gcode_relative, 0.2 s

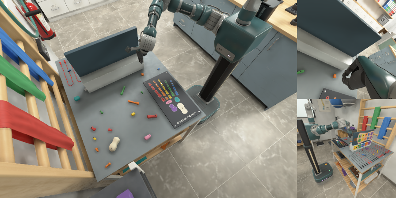R 542 -278 990, 5 8 -100, -25 -96 -9, 0, tips 14 38 124, 19 48 125, 7 44 68, -10 41 60, -21 40 55. Base. Camera 878 309 1692, -26 -41 -88, -82 58 -2

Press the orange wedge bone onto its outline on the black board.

G91 G1 X-10.3 Y-3.2 Z-56.2 A-1.4 B0.9 C-8.1 S0.0
